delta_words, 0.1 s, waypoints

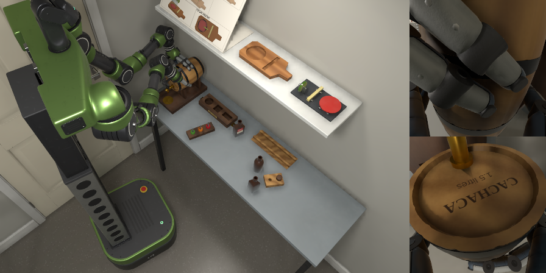R -127 1462 1345, 24 73 64, -63 -38 68, 123, tips 0 -69 146, 12 72 146, -12 71 146. L -107 1469 1387, 59 59 -54, -40 80 44, 126, tips 0 71 145, 12 -72 146, -12 -71 146. Base. Camera 1617, 0 84 54, 100 0 0

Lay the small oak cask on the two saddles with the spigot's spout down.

R down 1 tipaway 0 close 20t500505501i500495502m500495502 L right 0 tipaway 0 close 20t500494502i500505502m500504501 B500500500
